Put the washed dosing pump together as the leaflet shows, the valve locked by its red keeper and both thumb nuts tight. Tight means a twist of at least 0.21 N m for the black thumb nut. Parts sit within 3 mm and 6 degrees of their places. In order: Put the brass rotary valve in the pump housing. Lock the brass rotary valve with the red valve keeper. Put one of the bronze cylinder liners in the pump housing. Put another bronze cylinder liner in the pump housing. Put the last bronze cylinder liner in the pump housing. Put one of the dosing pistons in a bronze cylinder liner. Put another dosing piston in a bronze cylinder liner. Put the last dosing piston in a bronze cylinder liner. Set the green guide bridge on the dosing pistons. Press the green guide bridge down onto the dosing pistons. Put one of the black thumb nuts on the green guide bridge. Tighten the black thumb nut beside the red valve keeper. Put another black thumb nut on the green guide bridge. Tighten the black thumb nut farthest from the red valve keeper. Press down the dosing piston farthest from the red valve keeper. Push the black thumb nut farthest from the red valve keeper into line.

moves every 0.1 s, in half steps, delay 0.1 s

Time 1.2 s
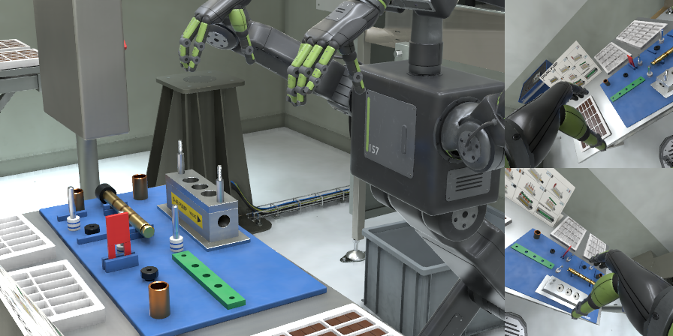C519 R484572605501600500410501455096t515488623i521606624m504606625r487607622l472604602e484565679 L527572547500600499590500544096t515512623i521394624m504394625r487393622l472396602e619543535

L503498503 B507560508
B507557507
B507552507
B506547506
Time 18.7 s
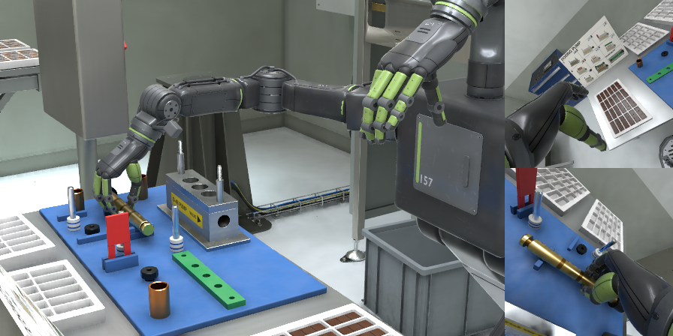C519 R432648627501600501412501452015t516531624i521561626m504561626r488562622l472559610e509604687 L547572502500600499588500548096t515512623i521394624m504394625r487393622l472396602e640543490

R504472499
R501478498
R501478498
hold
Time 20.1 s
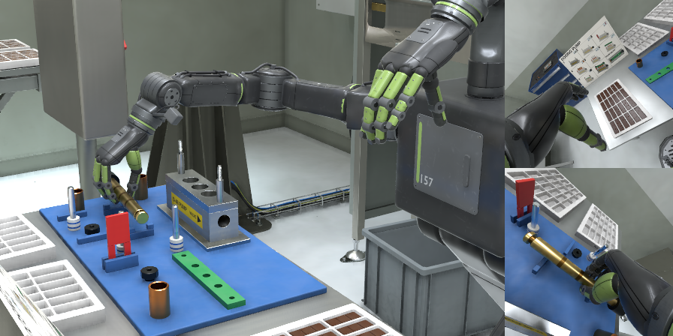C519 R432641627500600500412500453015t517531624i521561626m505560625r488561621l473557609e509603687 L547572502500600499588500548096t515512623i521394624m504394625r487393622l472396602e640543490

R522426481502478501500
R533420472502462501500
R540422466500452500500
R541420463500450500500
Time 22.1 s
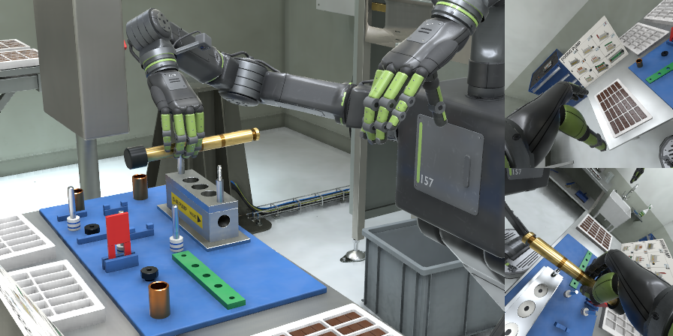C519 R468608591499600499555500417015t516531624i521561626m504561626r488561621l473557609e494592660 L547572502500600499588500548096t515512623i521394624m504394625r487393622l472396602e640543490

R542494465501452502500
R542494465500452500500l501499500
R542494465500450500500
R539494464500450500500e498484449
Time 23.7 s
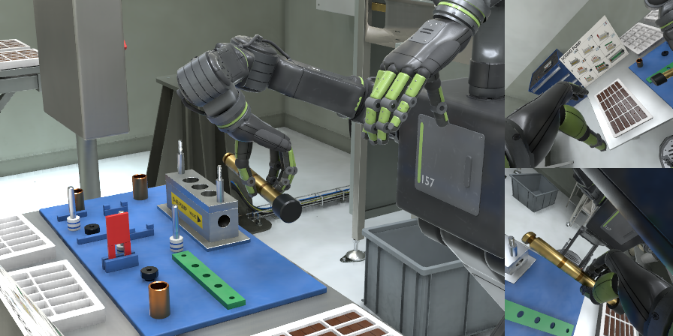C519 R501617560501600499588500547015t515531624i521561626m504561626r488561622l473557609e497575615 L547572502500600499588500548096t515512623i521394624m504394625r487393622l472396602e640543490

R504584501498498501500e487538499
R501586504e488540501
R501570504e491534498
R503542503
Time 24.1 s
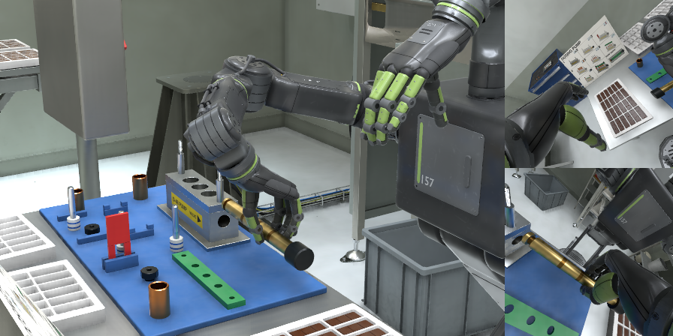C519 R503638558501600499585500553015t515531624i521560626m504561626r488562622l473557609e494584614 L547572502500600499588500548096t515512623i521394624m504394625r487393622l472396602e640543490

R502516501
R502500501
hold
hold
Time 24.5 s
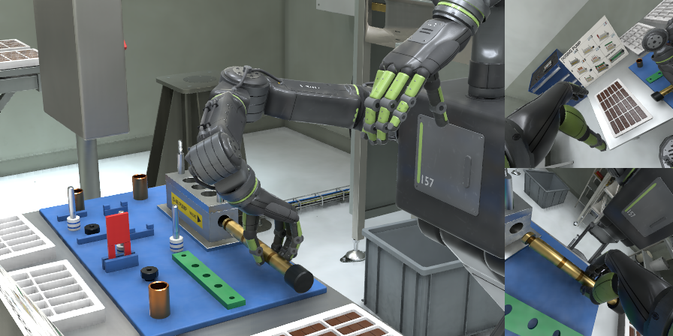C519 R503645558501600499585500552015t515531624i521560626m504561626r488562622l473557609e493588614 L547572502500600499588500548096t515512623i521394624m504394625r487393622l472396602e640543491

hold
R501492504
hold
R501492504
hold
R501492504
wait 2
R498492507t500531487l500498499
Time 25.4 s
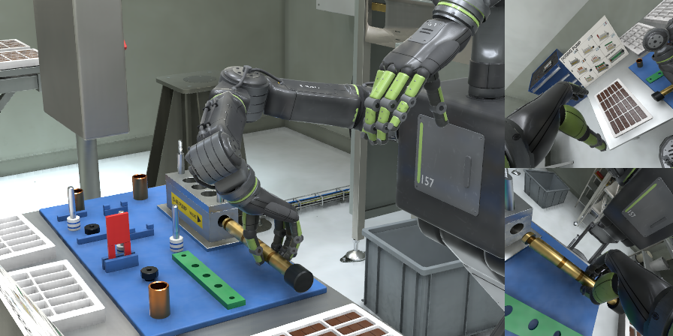C519 R503645558501600498585500552015t515531624i521560626m504561626r488562622l473557609e493588614 L547572502500600499588500548096t515512623i521394624m504394625r487393622l472396602e640543491

R496492509498502499500
R495492512
R495492512498502499500
R495492512498502499500
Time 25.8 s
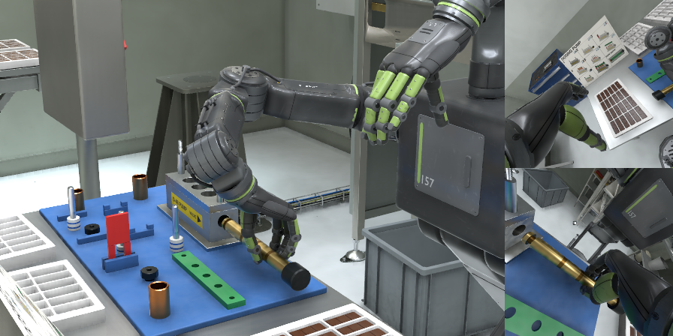C519 R502645560501600497586500552015t515531624i521560626m504561626r488561622l473557609e493588616 L547572502500600499588500548096t515512623i521394624m504394625r487393622l472396602e640543491

R495492512496502499500
R497492511498502499500
R497492511
R497492511500502500500
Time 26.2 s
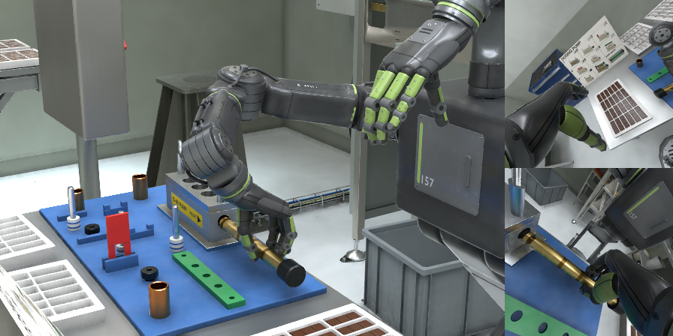C519 R500645562502600495586500550015t515531624i521560626m504561626r488561621l473557609e492589619 L547572502500600499588500548096t515512623i521394624m504394625r487393622l472396602e640543491

R497492511
R497492511
R497492511
R497492511
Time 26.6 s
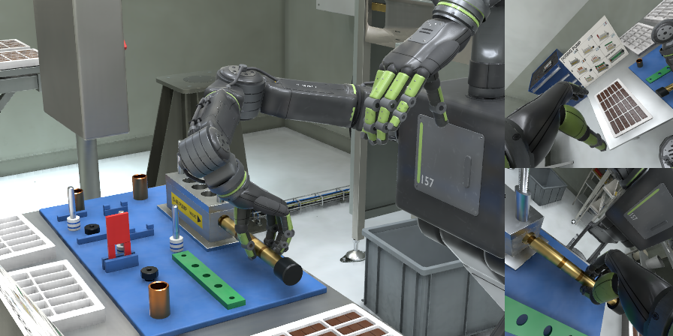C519 R499645564502600496587500550015t515531624i521560626m504561626r488561622l473557609e492589621 L547572502500600499588500548096t515512623i521394624m504394625r487393622l472396602e640543491

R497492511
Re501492504
hold
hold
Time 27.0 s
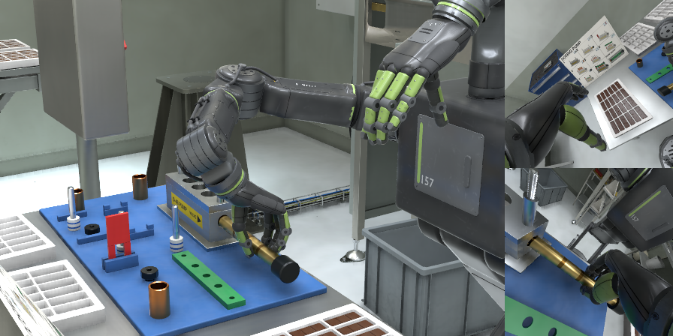C519 R498645565502600496587500549015t515531624i521560626m504561626r488561622l473557609e491589623 L547572502500600499588500548096t515512623i521394624m504394625r487393622l472396602e640543491

hold
R501492502
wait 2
R496492514
R487492529
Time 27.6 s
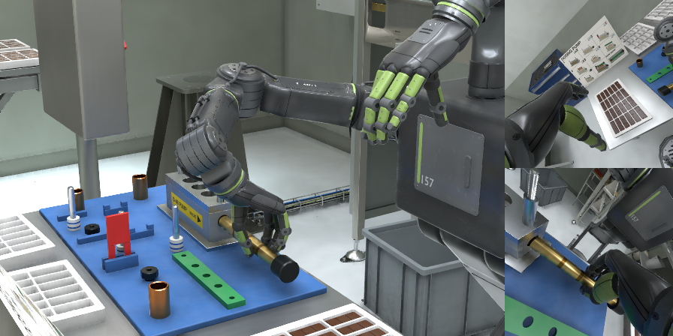C519 R498645565502600496587500550015t515531624i521560626m504561626r488561622l473557609e491588622 L547572502500600499588500548096t515512623i521394624m504394625r487393622l472396602e640543491

R480492545498500501500
R476492555e496496545
R473492558e498494544
R473492558e498500544
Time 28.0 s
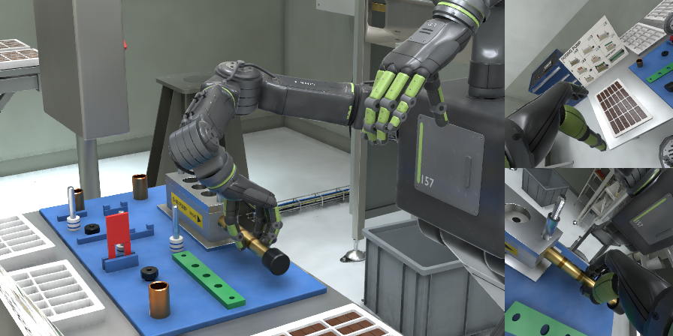C519 R494645574502600495587501550015t515531624i521560626m504561626r488561622l473557609e491588630 L547572502500600499588500548096t515512623i521394624m504394625r487393622l472396602e640543491

R473492558e501500546
R474492553e501502541
R481492543e503498530
R488492531
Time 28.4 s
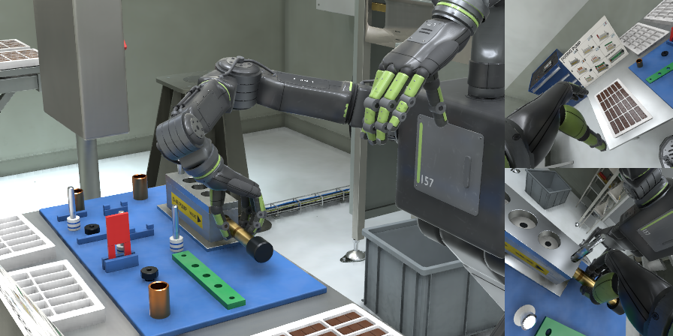C519 R488645586502600495587501550015t515531624i521560626m504561626r488561622l473557609e491589641 L547572502500600499588500548096t515512623i521394624m504394625r487393622l472396602e640543490

R496492516m500491496r500495498l502499500
R501492504
hold
hold
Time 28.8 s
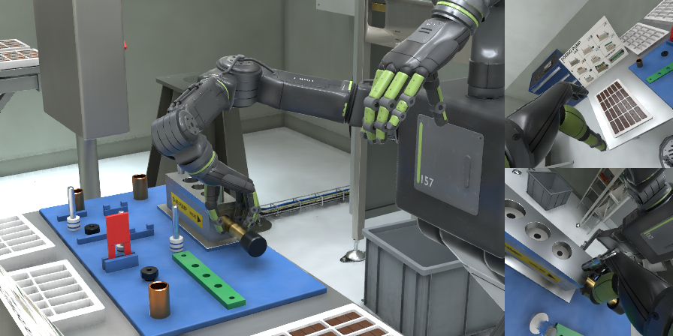C519 R486645590502600495587501550015t515531624i521560626m504561626r487561621l474557609e491589644 L547572502500600499588500548096t515512623i521394624m504394625r487393622l472396602e640543491

Rl499500500
hold
R502494499
hold
R504492499
hold
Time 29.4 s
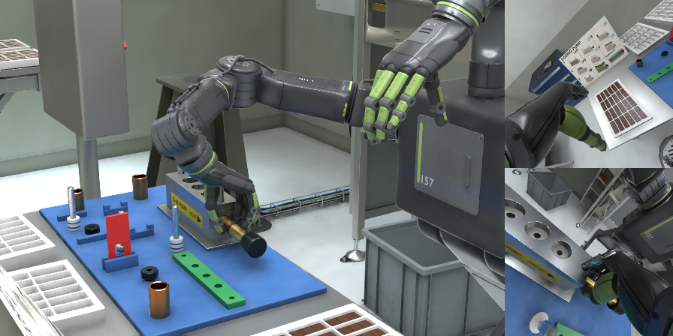C519 R486645590502600495587501550014t515531624i521560626m504560626r487561621l473557609e491589643 L547572502500600499588500548096t515512623i521394624m504394625r487393622l472396602e640543491

hold
R502498501t500524491i499487495m500493497r501496499l500499500
Rt500508498i500495499m500498499r500499500
Rt500499500i500501500m500501500r500501500l500501500
Rt500497500i500504500m500504500r500503500l500503500
Rt500496500i500505500m500505500r500506500
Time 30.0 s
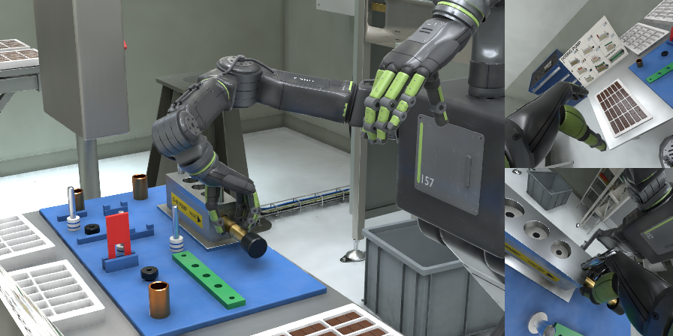C519 R486645590502600495587501550017t516529625i521561626m504561626r487562622l473556609e491589643 L547572502500600499588500548096t515512623i521394624m504394625r487393622l472396602e640543491

Rt499485499i500517499m500517499r500515500l500518501
Rt500481500i500519500m500517500r500518500l499518501
Rt500487500i500514500m500514500r500513500
Rt500495500m500506500r500507500l500512499
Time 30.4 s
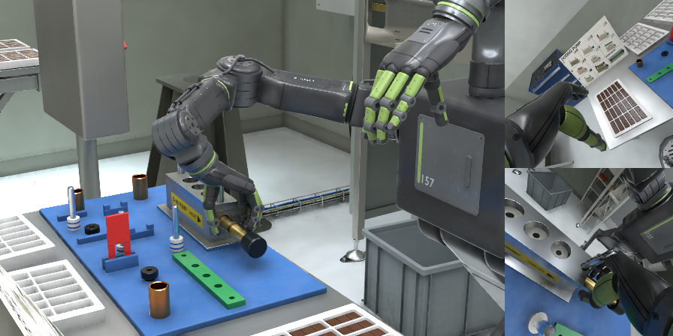C519 R486645590502600495587501550043t515517624i521575625m504575625r487575622l473571610e491589643 L547572502500600499588500548096t515512623i521394624m504394625r487393622l472396602e640543491

hold
hold
hold
hold
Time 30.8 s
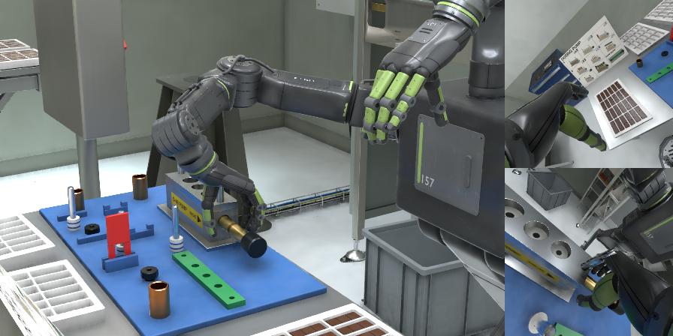C519 R486645590502600495587501550054t515512624i521581626m504581625r487582622l473583609e491589643 L547572502500600499588500548096t515512623i521394624m504394625r487393622l472396602e640543490

hold
R502498499
R505498494
R510498485
R521498465
R532498445e497498453
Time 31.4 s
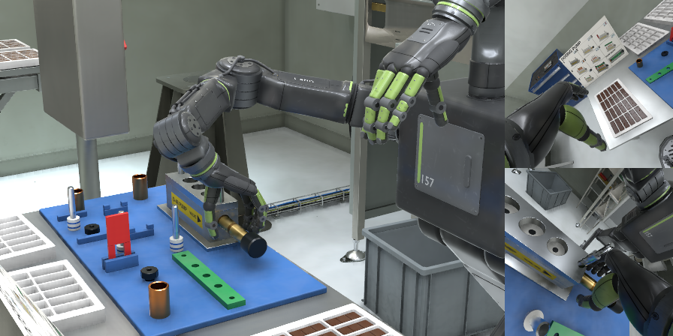C519 R488645587502600495587501550054t515512624i521581626m504581625r487582622l473583609e491589642 L547572502500600499588500548096t515512623i521394624m504394625r487393622l472396602e640543491

R539498426e500492434
R545498416e503492424
R549496411
R544496414
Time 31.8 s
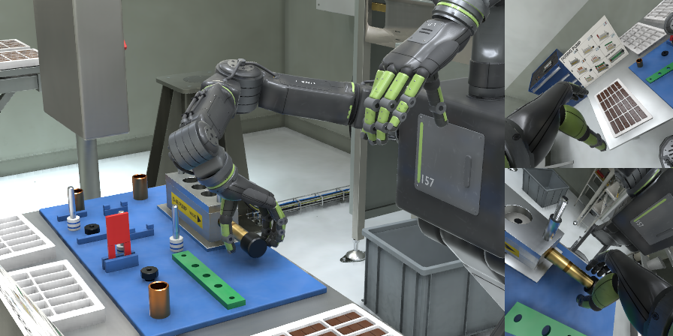C519 R495645573502600495587500550054t515512624i521581626m504581625r487582622l473583609e491588629 L547572502500600499588500548096t515512623i521394624m504394625r487393622l472396602e640543490

R515494437
R485492461
R467490478
R464490492e506498477
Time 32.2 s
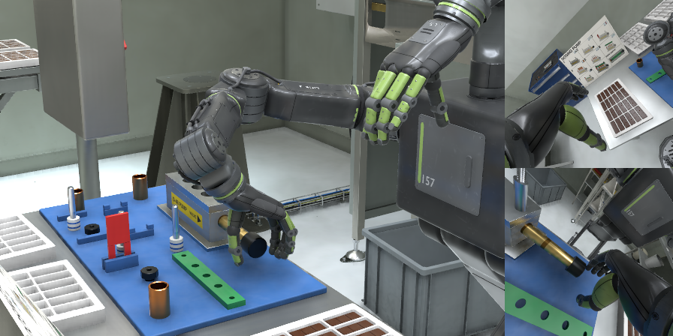C519 R497644557502600495587500550054t515512624i521581626m504581625r487582622l473583609e493589615 L547572502500600499588500548096t515512623i521394624m504394625r487393622l472396602e640543491

R470494513e500496500
R478496531e495496524
R474498553500500500500e490498545
R465498573e487500556
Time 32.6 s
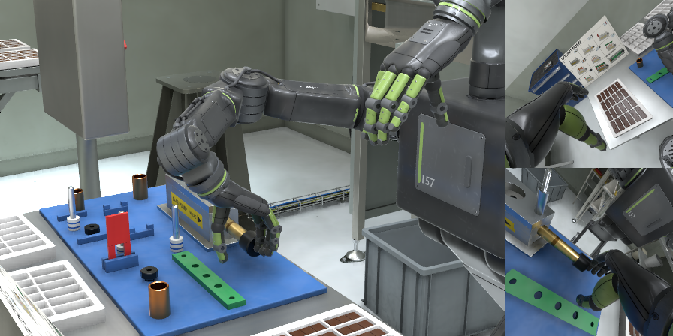C519 R491643560502600495587501549054t515512624i520581626m504581625r487582622l473583609e493589615 L547572501500600500588500548096t515512623i521394624m504394625r487393622l472396602e640543490

R461500580e490496561
R461500576
R473500558
R482500538i502500500
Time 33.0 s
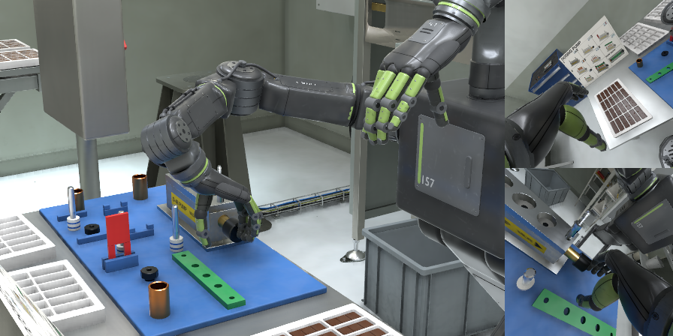C519 R483643575503600495587500549055t515512624i520581626m504581625r487582622l473583609e491588627 L547572502500600499588500548096t515512623i521394624m504394625r487393622l472396602e640543491

R491500519
R498500509
hold
Ri501499499
hold
R500498506
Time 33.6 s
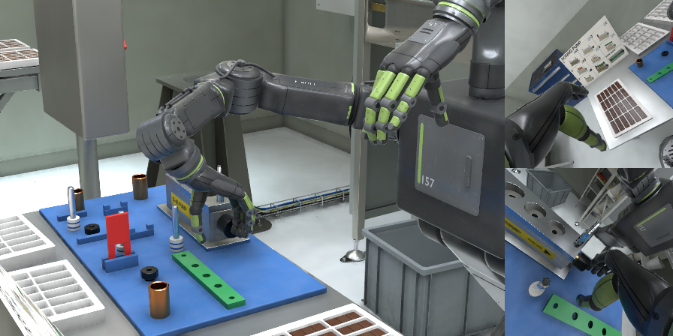C519 R482643579503600495587500549054t515512624i521581625m504581625r487582622l473583609e491589631 L547572502500600499588500548096t515512623i521394624m504394625r487393622l472396602e640543491

R496498509i501501500
R495498512
R497500511i501501501
R497500511
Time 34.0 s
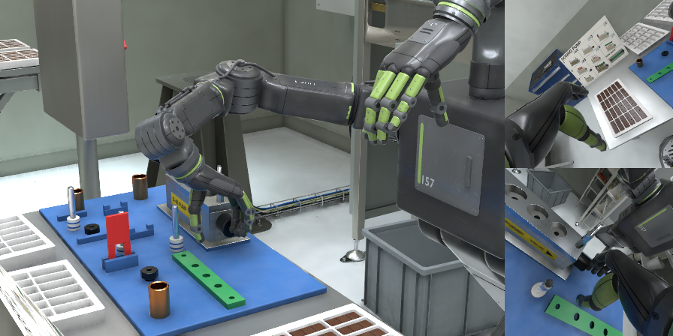C519 R481643580502600495587500549054t515512624i521581625m504581625r487582622l473583609e491589631 L547572502500600499588500548096t515512623i521394624m504394625r487393622l472396602e640543491

R497498511
R497498511
R497500511
R495500512
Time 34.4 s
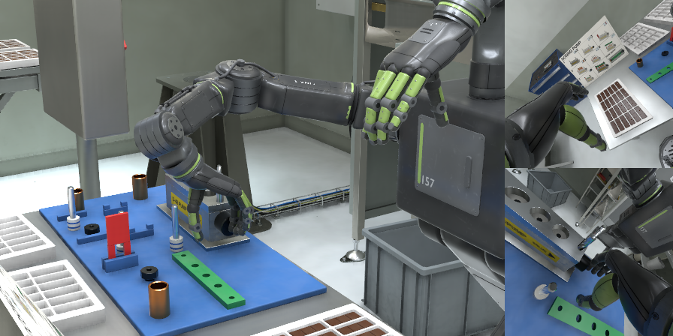C519 R480643581503600495587500549054t515512624i521581625m504581625r487582622l473583609e490589633 L547572502500600499588500548096t515512623i521394624m504394625r487393622l472396602e640543491

R495500512
R501498502
R502500501i503500500
R501500504
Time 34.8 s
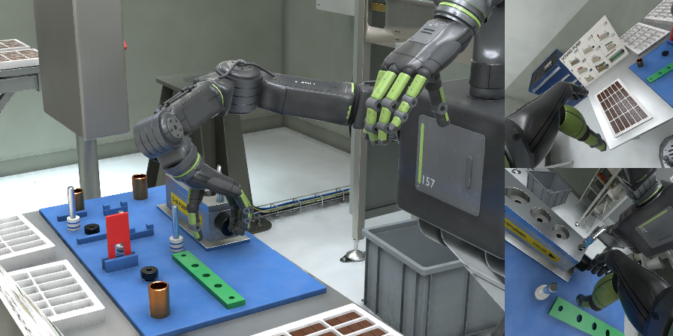C519 R480643581502600495587500549055t515512624i521582625m504581625r487582622l473583609e490589633 L547572502500600499588500548096t515512623i521394624m504394625r487393622l472396602e640543491

hold
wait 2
R502496499t500495500i502506500m500506500r500506500l499506500
R505490494499500502500t500494500i502508500l500504500
R503484489499510504500t500495500i502508500l500503500
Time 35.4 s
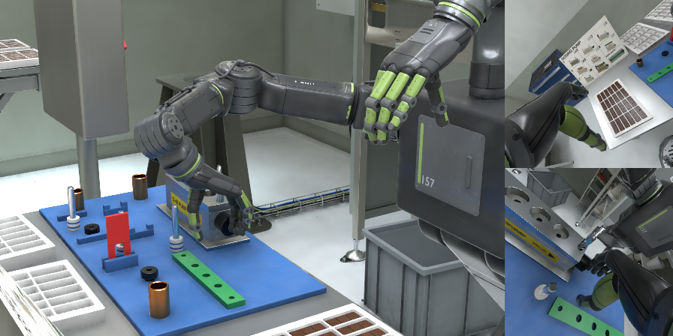C519 R480643581502600495587500549056t515511624i522582625m504582625r487583622l473585609e490589633 L547572502500600499588500548096t515512623i521394624m504394625r487393622l472396602e640543491

R500478485498524509500i500504500l500502500
R490478488498542513500i498500500l500501500
R481480493497556520500i498498500l500501500e504480528
R476480495498562521500e505480532
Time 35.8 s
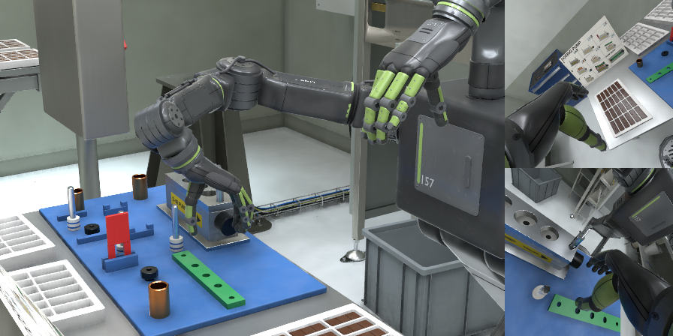C519 R479639578495600495594506533067t515506624i523589625m504587625r487588622l472590609e491587634 L547572502500600499588500548096t515512623i521394624m504394625r487393622l472396602e640543491

R474480495498564521500l500501500e507478533
R474482495497564520500
R475480493499564517500
R473478491504566513500
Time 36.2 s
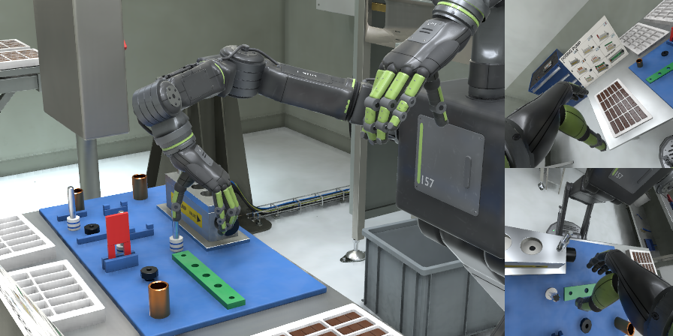C519 R473635577479598501597521485066t515506624i521588625m504587625r487588622l473590609e492583641 L547572502500600499588500548096t515512623i521394624m504394625r487393622l472396602e640543491

R473480491505566511500e507476502
R471480492507566509500
R471480492506566507500
R471480492504566507500
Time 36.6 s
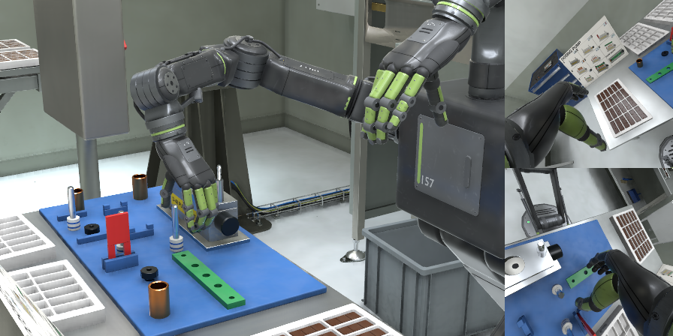C519 R466631575475595517576530442066t515506624i521588625m504587625r487588622l473590609e494578642 L547572502500600499588500548096t515512623i521394624m504394625r487393622l472396602e640543491

R469480492502566506500e507480496
R469480492499566502500e507480496
R469478494496566499500e504486499
R467478495494566500500e505488503
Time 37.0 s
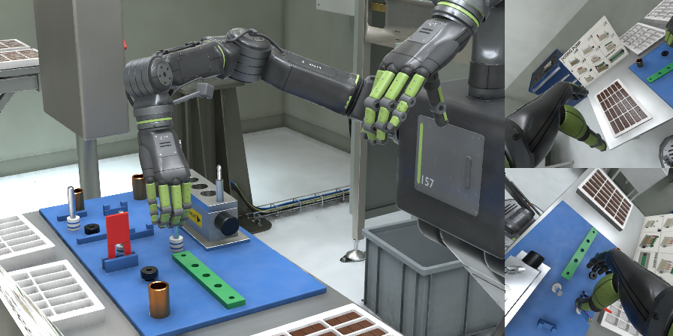C519 R459627574485594529538533413066t515506624i521588625m504587625r487588622l473590609e495575641 L547572502500600499588500548096t515512623i521394624m504394625r487393622l472396602e640543491

R465480495494566500500e504490501
R467480495491566498500e507486502
R468480497490566501500
R468484499487566504500
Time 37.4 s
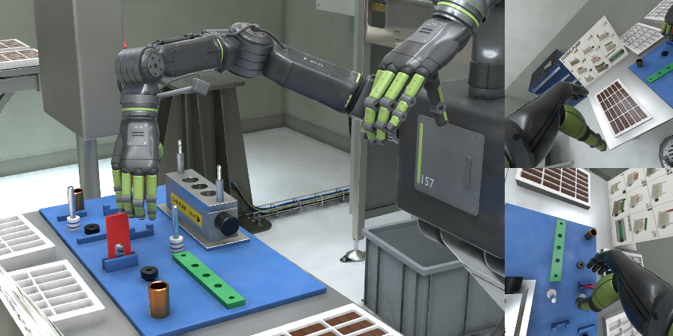C519 R452623573501596528491528404066t515506624i521588625m504587625r487588622l473590609e496572641 L547572502500600499588500548096t515512623i521394624m504394625r487393622l472396602e640543491

R470490498483566507500
R471496500482566509500
R471498500482564511500
R472502498484564515500e503498518
